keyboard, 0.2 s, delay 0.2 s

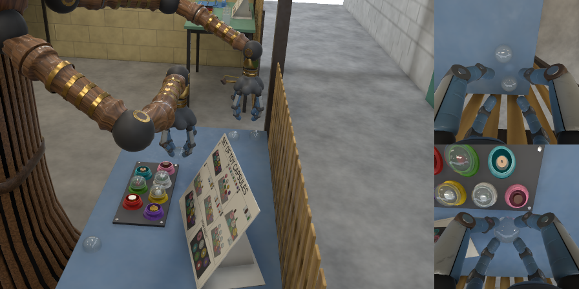R -103 826 1438, 1 100 0, 71 -1 71, 46, tips 0 -32 179, 34 0 179, 0 33 179, -33 0 178. L 166 830 1781, -1 100 -1, -69 0 73, 69, tips 0 44 179, 44 0 179, 0 -45 179, -45 0 179. Base. Camera 950, 2 49 87, 100 -5 0

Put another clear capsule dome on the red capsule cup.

R> a28 r7 s39 x15 L> d11 f15
